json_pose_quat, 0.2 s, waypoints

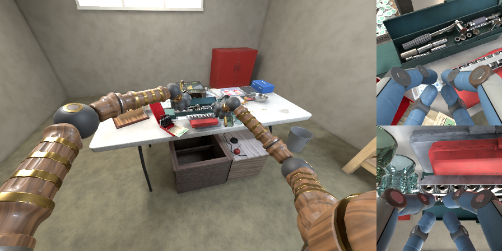R 958 -437 122, 77 -7 -64, 51 66 55, 24, tips 0 -22 179, 22 0 179, 0 22 179, -22 0 179. L 981 -191 195, 66 -33 -67, 11 -84 53, 15, tips 0 18 179, 17 0 179, 0 -17 179, -17 0 179. Camera 124 -24 670, 78 -18 -60, -22 -97 0
{"right": {"position": [0.958, -0.437, 0.122], "rotation": [0.400, 0.383, 0.820, 0.146], "gripper": 0.024, "thumb": [0.000, -0.022, 0.179], "index": [0.022, 0.000, 0.179], "middle": [0.000, 0.022, 0.179], "ring": [-0.022, 0.000, 0.179]}, "left": {"position": [0.981, -0.191, 0.195], "rotation": [0.238, 0.902, 0.149, 0.328], "gripper": 0.015, "thumb": [0.000, 0.018, 0.179], "index": [0.017, 0.000, 0.179], "middle": [0.000, -0.017, 0.179], "ring": [-0.017, 0.000, 0.179]}}

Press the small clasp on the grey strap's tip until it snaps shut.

{"right": {"position": [0.952, -0.435, 0.130], "rotation": [0.399, 0.384, 0.820, 0.145], "ring": [-0.021, 0.000, 0.179]}, "left": {"position": [0.986, -0.206, 0.192], "rotation": [0.245, 0.900, 0.136, 0.333], "thumb": [0.000, 0.017, 0.179], "middle": [0.000, -0.018, 0.179], "ring": [-0.018, 0.000, 0.179]}}
